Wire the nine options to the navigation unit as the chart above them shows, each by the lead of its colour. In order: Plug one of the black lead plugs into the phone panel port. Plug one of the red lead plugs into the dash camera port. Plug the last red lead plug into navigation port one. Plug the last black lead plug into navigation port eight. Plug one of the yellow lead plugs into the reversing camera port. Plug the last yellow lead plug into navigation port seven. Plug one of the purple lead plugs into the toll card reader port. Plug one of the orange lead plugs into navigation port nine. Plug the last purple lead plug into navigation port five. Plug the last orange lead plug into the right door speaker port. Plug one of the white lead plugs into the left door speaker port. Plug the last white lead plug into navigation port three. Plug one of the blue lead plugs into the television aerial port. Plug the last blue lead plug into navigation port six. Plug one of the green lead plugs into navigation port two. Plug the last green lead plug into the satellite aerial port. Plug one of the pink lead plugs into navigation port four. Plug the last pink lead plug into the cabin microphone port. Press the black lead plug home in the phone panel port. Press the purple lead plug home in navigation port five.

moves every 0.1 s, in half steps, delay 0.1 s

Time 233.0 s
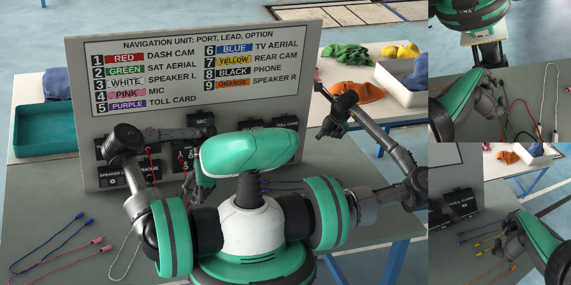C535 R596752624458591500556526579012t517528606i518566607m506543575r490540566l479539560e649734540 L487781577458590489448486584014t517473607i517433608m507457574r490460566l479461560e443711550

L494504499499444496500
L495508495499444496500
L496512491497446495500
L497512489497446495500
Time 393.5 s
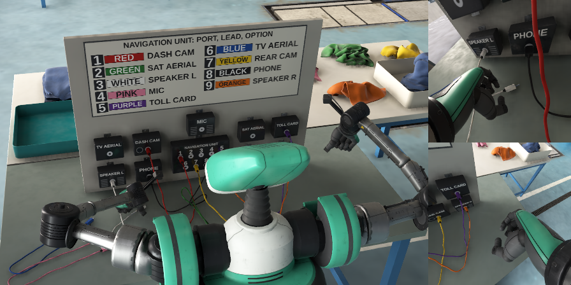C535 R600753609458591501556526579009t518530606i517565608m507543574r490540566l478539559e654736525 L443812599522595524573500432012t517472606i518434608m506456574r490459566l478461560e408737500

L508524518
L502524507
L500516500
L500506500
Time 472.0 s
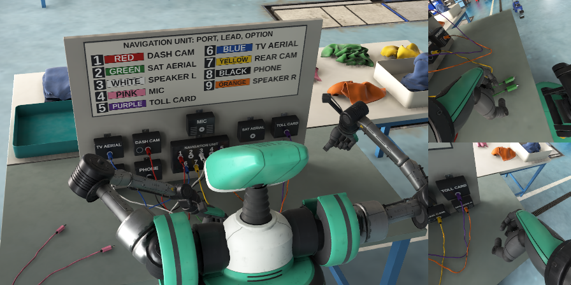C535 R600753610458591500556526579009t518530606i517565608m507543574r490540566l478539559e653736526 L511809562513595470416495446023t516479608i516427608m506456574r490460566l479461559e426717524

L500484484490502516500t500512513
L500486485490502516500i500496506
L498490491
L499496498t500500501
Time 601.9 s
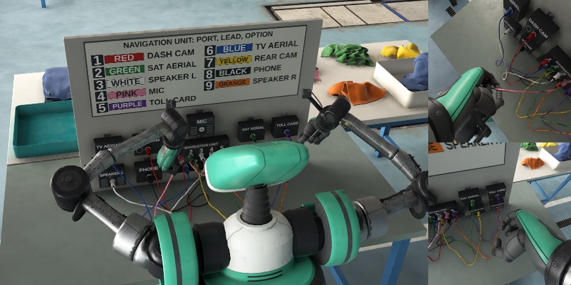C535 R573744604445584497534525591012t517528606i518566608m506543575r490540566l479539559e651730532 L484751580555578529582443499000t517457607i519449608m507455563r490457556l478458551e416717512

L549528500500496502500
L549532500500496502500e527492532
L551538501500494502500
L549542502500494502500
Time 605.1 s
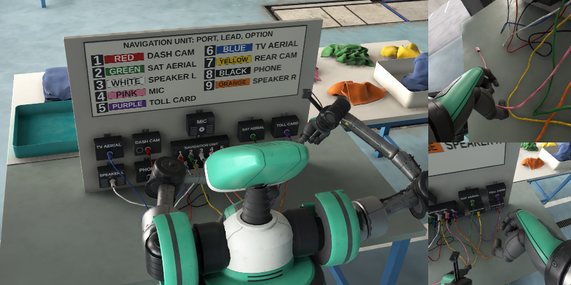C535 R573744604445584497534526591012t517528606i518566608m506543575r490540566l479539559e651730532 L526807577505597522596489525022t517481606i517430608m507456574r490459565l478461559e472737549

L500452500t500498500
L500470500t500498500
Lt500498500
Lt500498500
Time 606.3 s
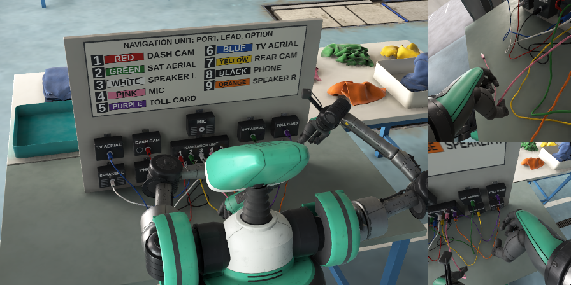C535 R573744604445584497534525591012t517528606i518566608m506543575r490540566l479539559e651730532 L526798577505597522596489525019t517477606i517430608m507456574r490460566l478461559e470735549

hold
hold
L504502501t499505500i499495500
L510504502t498510504i498489504
L512506503t498511507i498488507
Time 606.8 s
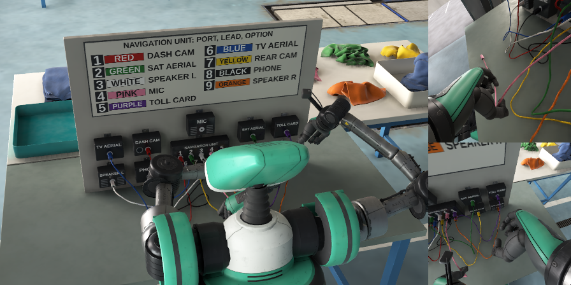C535 R573744604445584497534525591012t517528606i518566608m506543575r490540566l479539559e651730532 L526798577505597522596489525023t516480607i517427608m507456574r490460566l478461559e471735549

L512506503t499508506
L512506501
L512504503t499502502
L508502502t500501501
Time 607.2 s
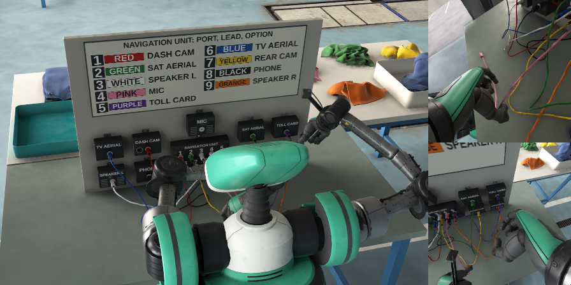C535 R573744604445584497534526591012t517528606i518566608m506543575r490540566l479539559e651730532 L529800577505597522596489525038t515489613i515417615m507456574r490460566l478461559e473736549

hold
hold
hold
hold
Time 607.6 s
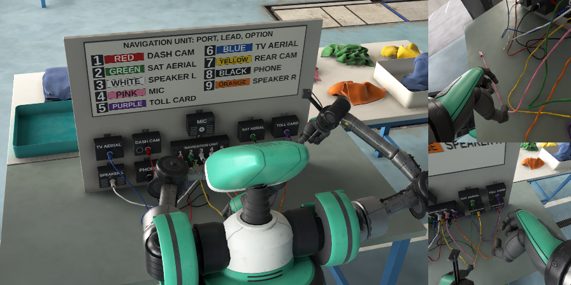C535 R573744604445584497534526591012t517528606i518566608m506543575r490540566l479539559e651730532 L530800578505597522596489525038t515490614i515417615m507456574r490460566l478461559e474736549

hold
hold
hold
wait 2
L500472500t501494493i501506493
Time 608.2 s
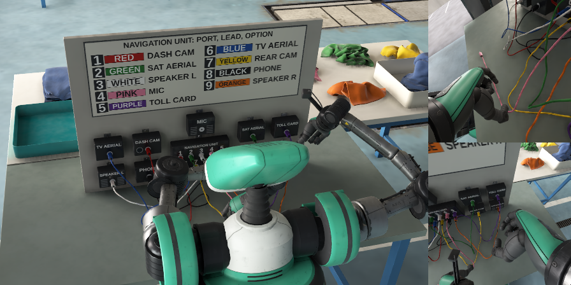C535 R573744604445584497534526591012t517528606i518566608m506543575r490540566l479539559e651730532 L529800578505597522596489525038t515490614i515417615m507456574r490460566l478461559e474736549

L500446498500496502500t502488492i502511493
L499440496501480502500t501489494i501511495e506472500
L496454491503462503500t501491498i501509499e515464498
L494466490503452505500t501492499e517462496
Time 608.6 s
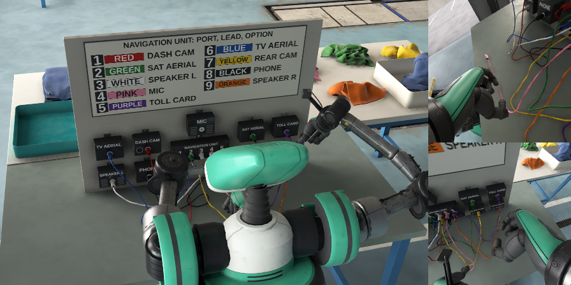C535 R573744604445584497534525591012t517528606i518566608m506543575r490540566l479539559e651731532 L529790577502597523593490534021t517479607i517428608m507456574r490460566l478461559e475732549

L490472489501448504500t500498500i500501499e514466495
L475478483501446504500t500500499i501505498m500500499r500500499l501500499e495476497
L457480481501446504500t499503500i500502500m499500500r501500500l501500500e474482497
R498500500 L430488474499448504500t500498500r500500501e443486496
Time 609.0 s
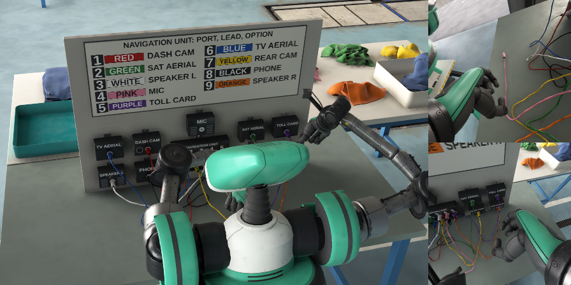C535 R573744604445584497534526591012t517528606i518566608m506543575r490540566l479539559e651731532 L525785574489597523574492567015t517475606i517434607m507456574r490460566l479461559e476725548

L407492468499452504500t501494498i501505498m500500499r500500499e421466486
L391496464499456504500t501499500i500501500m500500501r499500500e412446474
L388496463497458503500t500498499i500503499m501500500e404456465
Re500498498 L386500463497456503500t500501501i499497501m500500501r500500501e409460458
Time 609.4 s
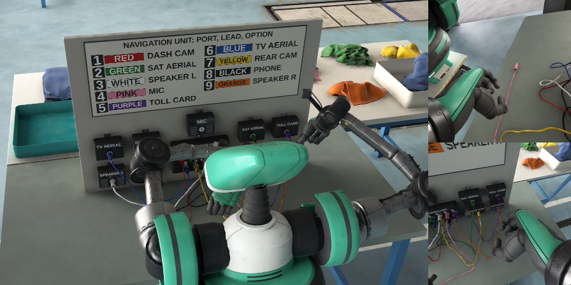C535 R572744604445584497534526591012t517528606i518566608m506543575r490540566l479539559e651731532 L505783567479596518547494588011t517472606i518436607m506457574r490460566l479461559e461718545

L390506464497454503500e414470456
L407514468497452505500e425488460
L428520474495450505500
L453526482495448505500
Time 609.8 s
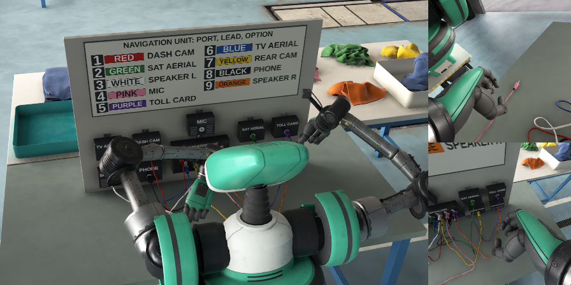C535 R572744604445584497534525591012t517528606i518566608m506543575r490540566l479539559e651730532 L484785560472596508516496599012t517472606i517434607m506457574r490460566l479461559e443712536

L474532489497446503500
L485538492497448503500
L491546494495452503500
L495562495498464501500
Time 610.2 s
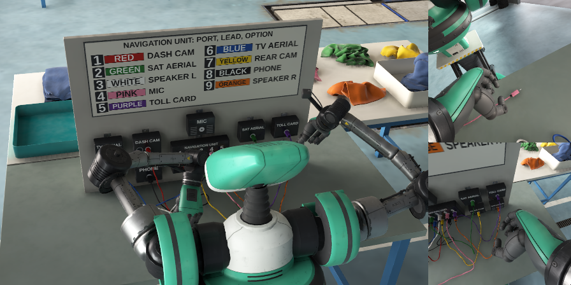C535 R573744604445584497534526591012t517528606i518566608m506543575r490540566l479539559e651730532 L478792557469595494477499597012t517472606i517434607m506457574r490460566l479461559e436716533

L499576498500480500500
L499572498500492500500
L500556498
L500530498
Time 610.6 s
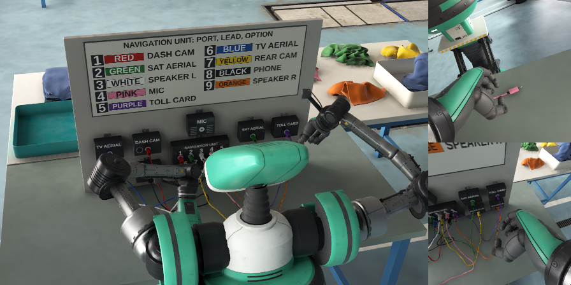C535 R572744604445584497534526591012t517528606i518566608m506543575r490540566l479539559e651730532 L478807556470594488464500593012t517472606i517434607m506457574r490460566l479461559e435725534

L500510500
hold
hold
L488512489
L478524480500498500500
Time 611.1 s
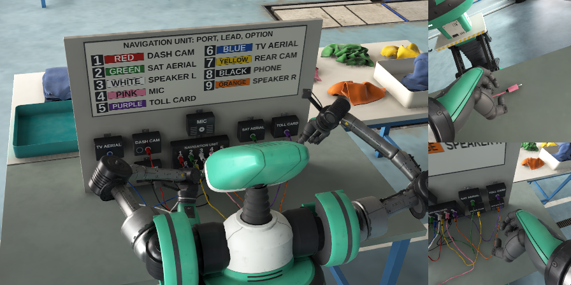C535 R572744604445584497534525591012t517528606i518566608m506543575r490540566l479539559e651730532 L478809556470595488464500593012t517472606i517434607m506457574r490460566l479461559e435727535

L477528478
L482528483
L488526491
L495524497
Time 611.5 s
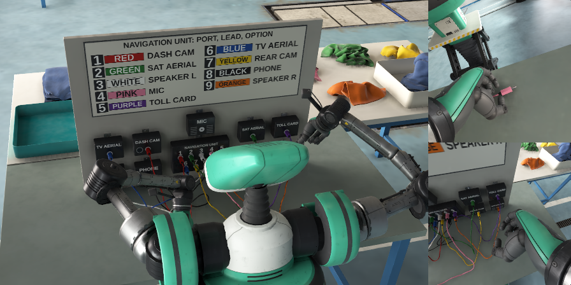C535 R572744604445584497534525591012t517528606i518566608m506543575r490540566l479539559e651730532 L474815553470595488463500593012t517472606i517434607m506457574r490460566l479461559e432729533

L498514500
L499508498
Lt499496501i500504501
hold
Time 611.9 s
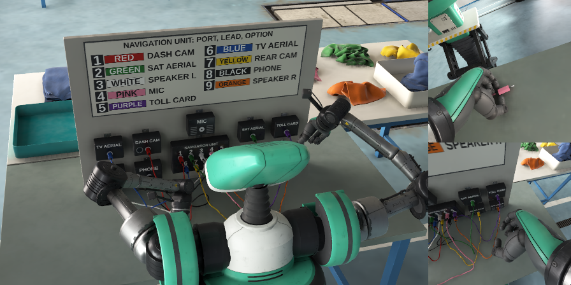C535 R573744604445584497534525591012t517528606i518566608m506543575r490540566l479539559e651730532 L473817552470595488463500593012t518472605i517434607m506457574r490460566l479461559e432730533

hold
Lt499497501i500504501
Li500504501
Li500505500
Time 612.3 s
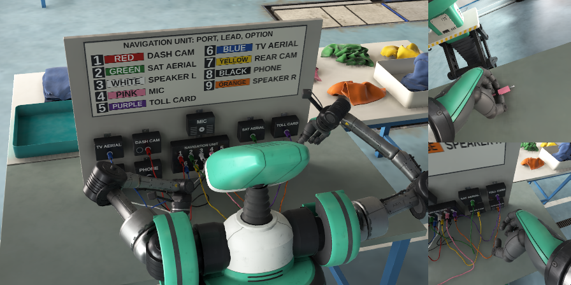C535 R573744604445584497534525591012t517528606i518566608m506543575r490540566l479539559e651730532 L473817552470595488463500593007t518469606i518437607m506457574r490460566l479461559e432730533

Lt499497500i500505500
Lt500499499i501502499
Lt501491495i502509495m500500498r500500498l500499498
Lt501484491i503515491m500500497r500500497l500500497
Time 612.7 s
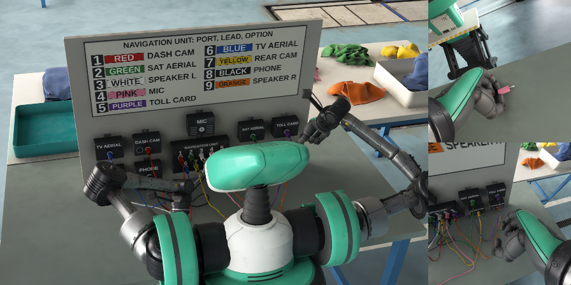C535 R573744604445584497534525591012t517528606i518566608m506543575r490540566l479539559e651730532 L473817552470595488463500593004t518467606i518441607m506457574r490460566l479461559e432730533

Lt501482491i503516491m500500497r500500497
Lt502482491i503516491m500500497r500500497l501500498
Lt502482491m500500497r500500497l501499498
Lm500500497r500500497l501499498
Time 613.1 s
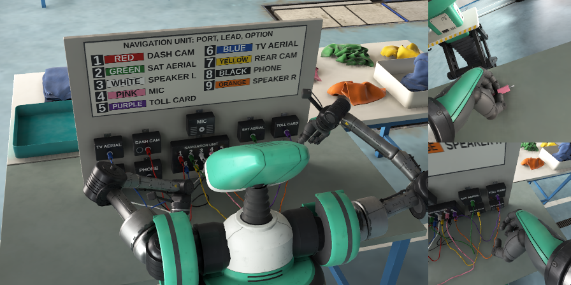C535 R573744604445584497534525591012t517528606i518566608m506543575r490540566l479539559e651730532 L473818552470595488463500593001t518465604i519443606m506457571r490460563l479461556e432730533

Lm500500497r500500497l500500498
L498490500m500500497r500499497l500500498
L498464500
L500438502500502500500t501484491i503515492m500500497r500499498l500499498
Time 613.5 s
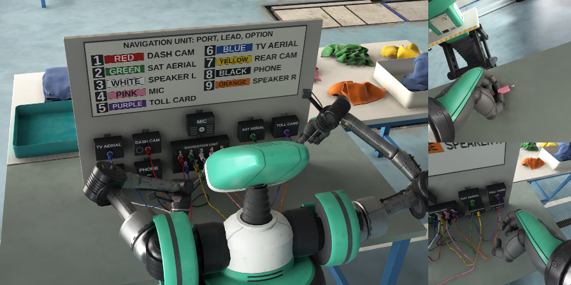C535 R573744604445584497534526591012t517528606i518566608m506543575r490540566l479539559e651730532 L473817552470595488463500593000t518465605i519443606m506456567r490460559l479460554e431730533

L501426504502506500500t501488494i502512495m500500497r500499498l500499498
L498424514504516501500t500492496i501507497r500499498
L497426528507532504500t501490495i502509495m500499498l500499499
L500428539509544504500t501488494i502511494r499499499
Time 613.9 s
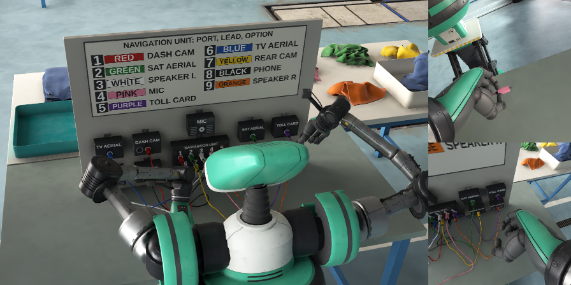C535 R572744604445584497534525591012t517528606i518566608m506543575r490540566l479539559e651730532 L472803554469595492469498595001t518465606i519443607m506456563r490459557l478459551e430723530

L503432546512550503500t502486492i503513493m500499500
L512436550514552501500t502484491i503514492r500498499
L526438554514552501500t503482489i504516490
L543442558513552499500t503481489r500499500
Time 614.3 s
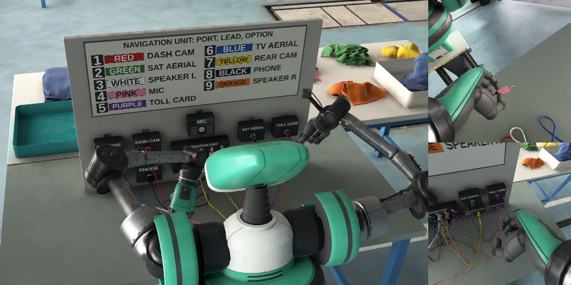C535 R572744604445584497534526591012t517528606i518566608m506543575r490540566l479539559e651730532 L473789564468594511503489599001t518465606i519443607m506455563r490458556l478458551e435715532

L562444563513552497500t502483490i503515491e562458518
L578448565513550497500t502482489i503516490e578450518
L587452565513546497500e579466520
L587452565512546495500i503517490e570480518
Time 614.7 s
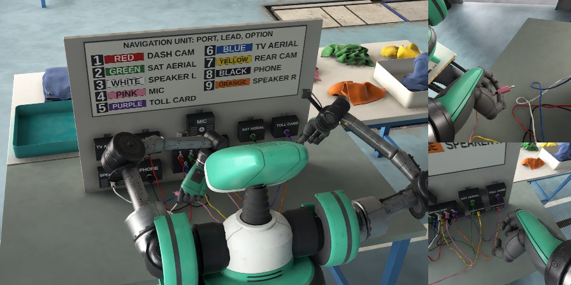C535 R572744604445584497534526591012t517528606i518566608m506543575r490540566l479539559e651731532 L486777577477593530539480590001t518465605i519443607m506455563r490457556l478458551e448706535

L578452565512548493500t503482489
L562448565513552491500
L542448562511552490500
L522446561509552490500
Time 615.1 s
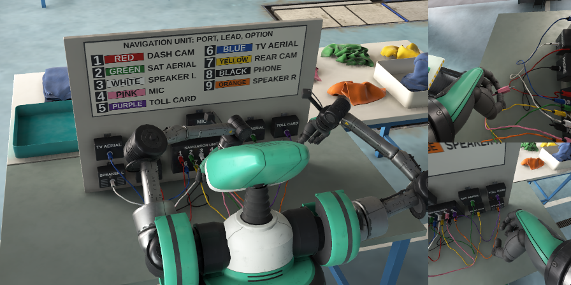C535 R573744604445584497534526591012t517528606i518566608m506543575r490540566l479539559e651730532 L503766592495590542566471569001t518465605i519443607m506455563r490457556l478458551e460703538

L506446557509552488500
L495452559509550488500
L488462565507546489500
L484482572504536491500
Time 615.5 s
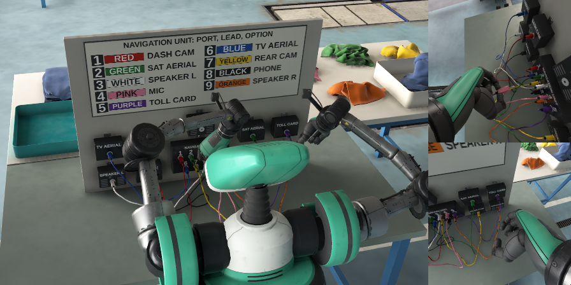C535 R573744604445584497534526591012t517528606i518566608m506543575r490540566l479539559e651730532 L506755604518587545584462539001t518465606i519443607m506455563r490457556l478458551e458701537

L481506576503520495500
L482522570
L485526558
L490518539
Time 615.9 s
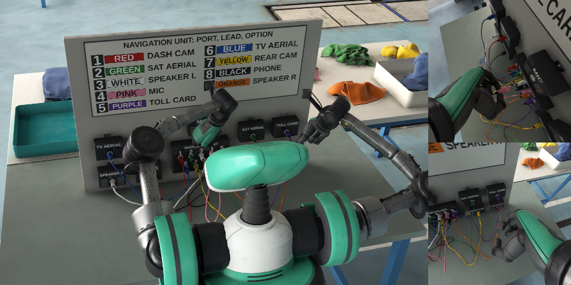C535 R572744604445584497534525591012t517528606i518566608m506543575r490540566l479539559e651730532 L503755619530586542588458523001t518465606i519443607m506455563r490457556l478458551e459706539

L494510517
Lt503483490i503515491
Lt502488493i502511494m500499499r500500499
Lt502492496i501507497l500499499
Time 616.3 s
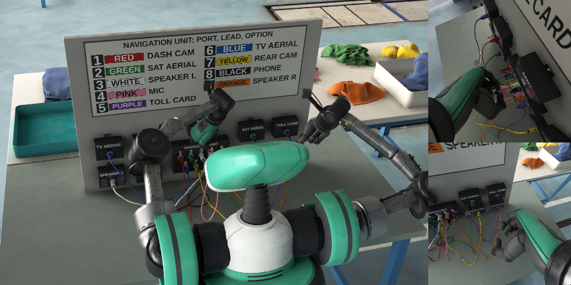C535 R573744604445584497534526591012t517528606i518566608m506543575r490540566l479539559e651730532 L502757625530585543588458523001t518465606i519443607m506455563r490457556l478458551e461708541

hold
hold
L500500500l500501501
hold
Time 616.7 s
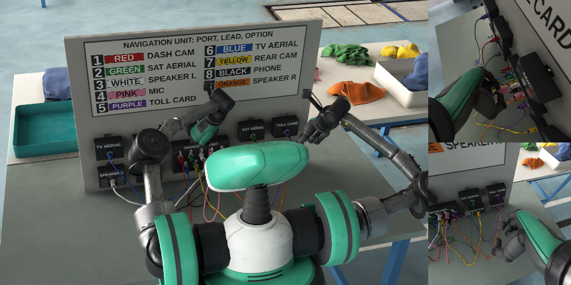C535 R573744604445584497534526591012t517528606i518566608m506543575r490540566l479539559e651730532 L502757625530585543588458523002t519466606i518443607m506454562r490457555l478457550e461708541

hold
hold
hold
hold
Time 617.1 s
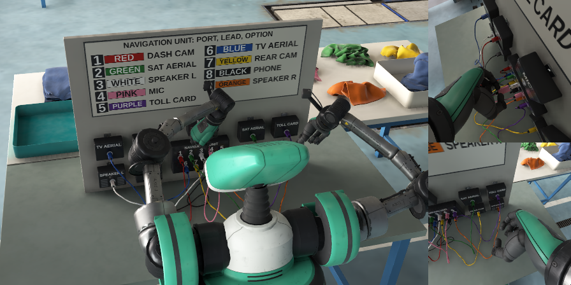C535 R572744604445584497534526591012t517528606i518566608m506543575r490540566l479539559e651730532 L502757625530585543588458523002t519466606i518443607m506454562r490457555l477458551e461708541

hold
hold
hold
hold
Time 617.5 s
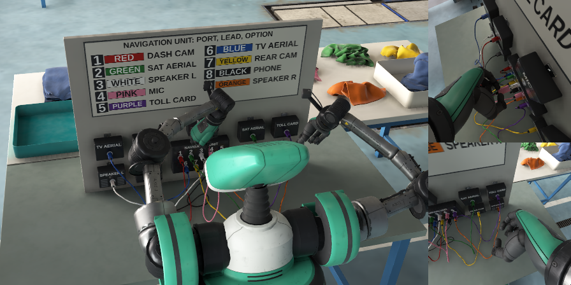C535 R572744604445584497534526591012t517528606i518566608m506543575r490540566l479539559e651730532 L502758625530585543588458523002t519466606i518443607m506454562r490457555l477458551e461708541

hold
hold
hold
hold
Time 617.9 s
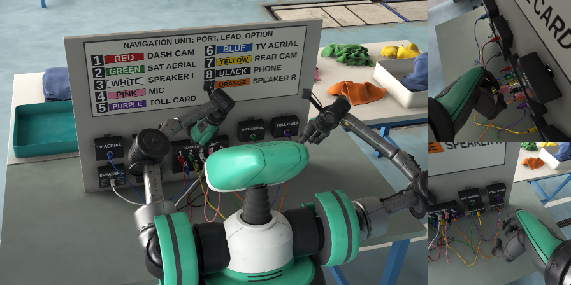C535 R572744604445584497534526591012t517528606i518566608m506543575r490540566l479539559e651730532 L502758625530585543588458523002t519466606i518443607m506454562r490457555l477458551e461708541

hold
hold
hold
hold
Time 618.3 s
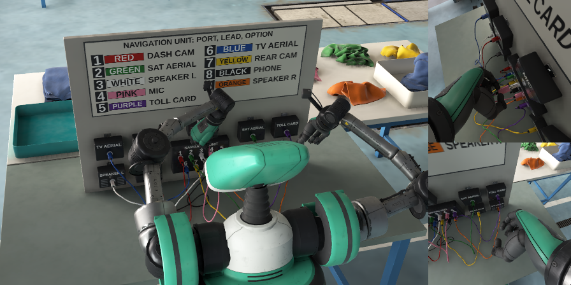C535 R572744604445584497534526591012t517528606i518566608m506543575r490540566l479539559e651730532 L502758625530585543588458523002t519466606i518443607m506454562r490457555l477458551e461708541

hold
hold
L497500512494502499500
L492502523490504498500
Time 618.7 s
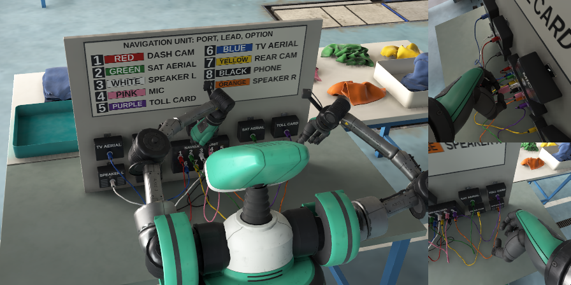C535 R572744604445584497534525591012t517528606i518566608m506543575r490540566l479539559e651730532 L502757625530585543588458523002t519466606i518443607m506454562r490457555l477458551e461708541

L492504525492504498500
L493500521t501491495i501507497m500501501r500500501l501500500
hold
L500498502
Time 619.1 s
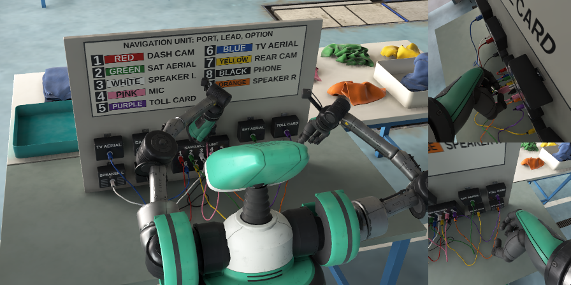C535 R573744604445584497534526591012t517528606i518566608m506543575r490540566l479539559e651730532 L500758630532587538588458523002t519466606i518443607m506455562r490457556l478458551e466711543

hold
hold
hold
hold
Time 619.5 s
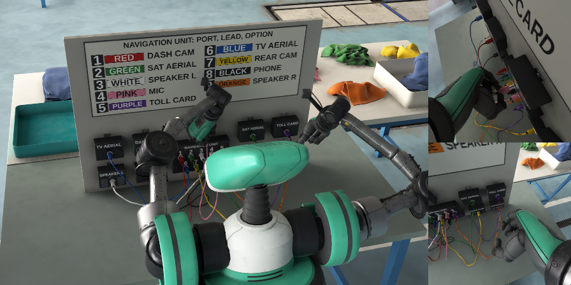C535 R572744604445584497534525591012t517528606i518566608m506543575r490540566l479539559e651730532 L501758630532587538588458523002t519466606i518443607m506455563r490457556l478458551e466711543

hold
hold
hold
hold
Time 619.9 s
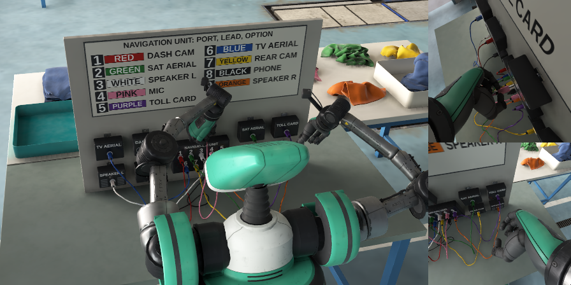C535 R572744604445584497534526591012t517528606i518566608m506543575r490540566l479539559e651730532 L501758630531587538588458523002t519466606i518443607m506455563r490457556l478458551e466711543

hold
hold
L499498504
L498496508
L498498510
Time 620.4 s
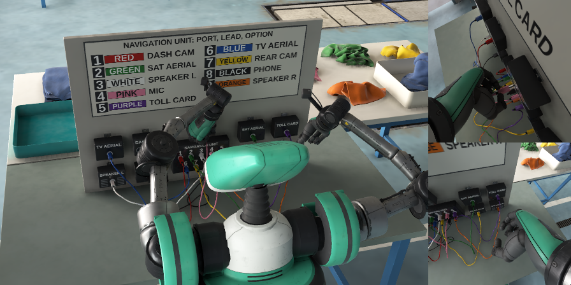C535 R572744604445584497534525591012t517528606i518566608m506543575r490540566l479539559e651730532 L500758630532587538588458523002t519466606i518443607m506455563r490457556l478458551e466711543

L498498510
hold
Lt502490495i502508496
Lt502488494i502510495
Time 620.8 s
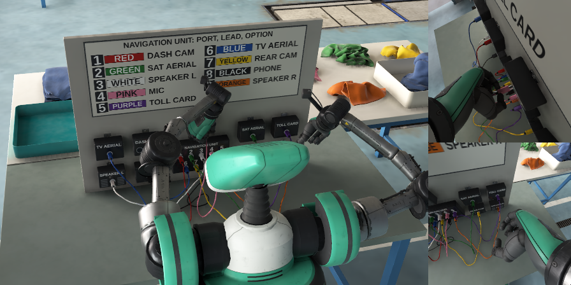C535 R573744604445584497534525591012t517528606i518566608m506543575r490540566l479539559e651730532 L500757631531587538588458523002t518466606i518443607m506455563r490457556l478458551e468712544

Lt502486492i502512493
Lt502484491i502513492
Lt502483490i502515491
L500500502t502481488i502517489
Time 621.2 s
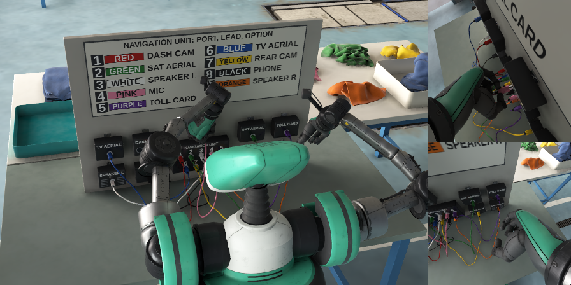C535 R572744604445584497534525591012t517528606i518566608m506543575r490540566l479539559e651730532 L500758631531587538588458523001t519465606i520443607m506455563r490457556l478458551e468712544

hold
hold
Lt503482489i503517490
hold
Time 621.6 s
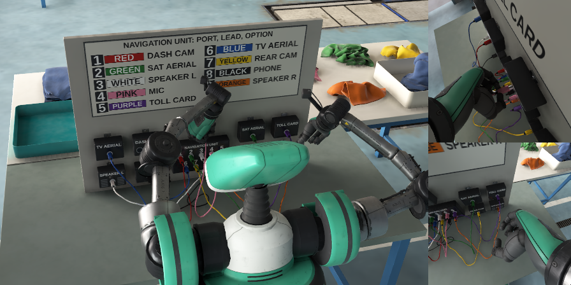C535 R573744604445584497534525591012t517528606i518566608m506543575r490540566l479539559e651730532 L500758632531587539588458523001t518464605i519443607m506455563r490457556l478458551e468712544

hold
hold
hold
L499500504
L498500508e503514505
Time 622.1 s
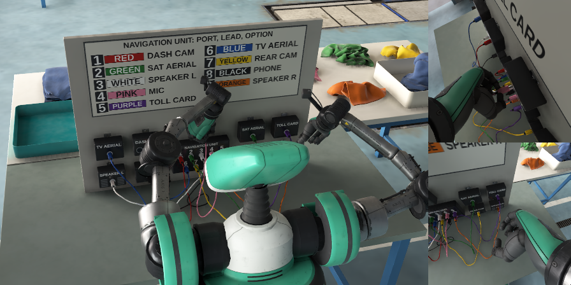C535 R573744604445584497534525591012t517528606i518566608m506543575r490540566l479539559e651730532 L500758632531587539588458523000t518464605i519443607m506455563r490457556l478458551e468712544

L499500510
L499500512
L499500512
Re500498500 L497498512e505514505
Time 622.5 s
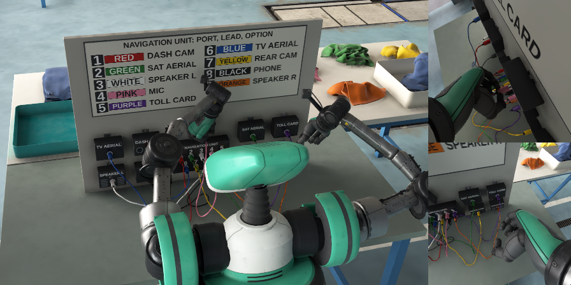C535 R572744604445584497534525591012t517528606i518566608m506543575r490540566l479539559e651731532 L500758633532587538588458523000t518464605i519443607m506455563r490457556l478458551e470714545

L497498512e505518503
L497500512
L498500514
L498498514
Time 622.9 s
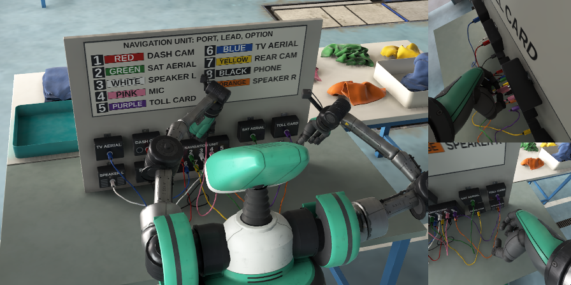C535 R572744604445584497534525591012t517528606i518566608m506543575r490540566l479539559e651731532 L500757633532587538588458523000t517464605i518442607m506455563r490457556l478458551e471717546

L498498514
hold
L497498514t503483490i504518488
L496498516
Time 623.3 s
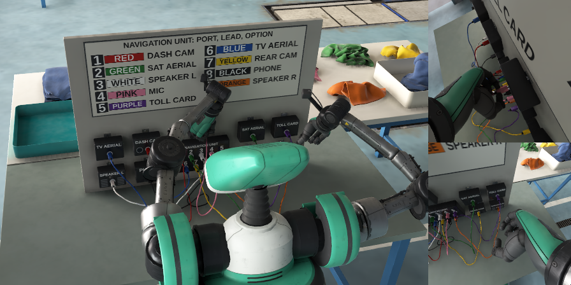C535 R572743604445584497534525591012t517528606i518566608m506543575r490540566l479539559e651731532 L500757634531587538588458524000t516463605i518442608m506455563r490457556l478458551e472717546

L496498516
L496498516
L496498516
L496498517
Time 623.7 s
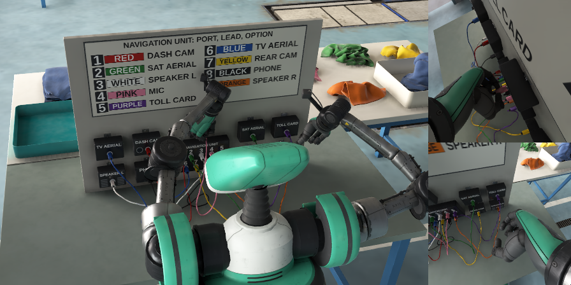C535 R572743604445584497534525591012t517528606i518566608m506543575r490540566l479539559e651731532 L500757634531587538588458524000t514463604i518441608m506455563r490457556l478458551e473717546

L496498516
hold
hold
L497498514
L496500516
